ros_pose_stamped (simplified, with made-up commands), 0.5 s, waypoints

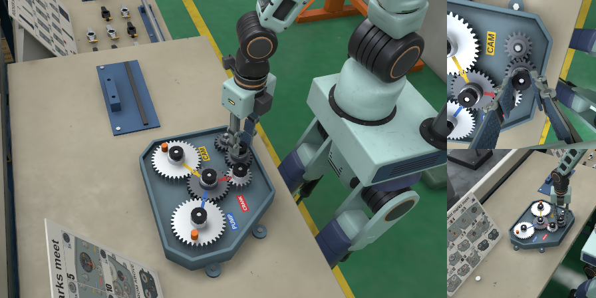R 299 -32 101, 0 0 -100, -91 -41 1, 31. Base. Camera 605 551 828, -27 -60 -75, -94 34 7
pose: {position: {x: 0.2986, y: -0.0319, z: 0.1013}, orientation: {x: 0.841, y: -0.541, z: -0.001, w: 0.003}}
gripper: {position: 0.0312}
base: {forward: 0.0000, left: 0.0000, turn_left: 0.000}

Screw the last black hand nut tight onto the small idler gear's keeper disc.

pose: {position: {x: 0.2986, y: -0.0318, z: 0.1014}, orientation: {x: 0.841, y: -0.541, z: 0.000, w: 0.002}}
gripper: {position: 0.0463}
